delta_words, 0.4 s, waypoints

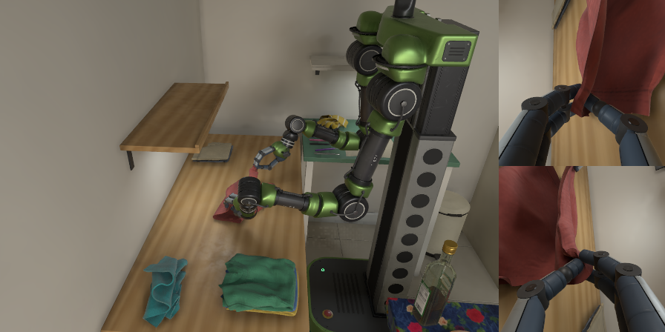R 29 780 1333, -84 37 -39, -42 -91 4, 0, tips 0 -7 146, 12 5 148, -12 4 146. L -78 820 1104, -48 47 74, 50 84 -21, 0, tips 0 8 146, 12 -5 147, -12 -4 148. Base. Camera 891, 0 51 86, 100 1 0

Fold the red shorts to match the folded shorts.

R right 40 down 27 near 11 tipright 3 open 1t500512494i500488495m500492496 L right 16 down 12 near 7 cw 3 tipleft 1t500473484i500521489m500523488 B500500500
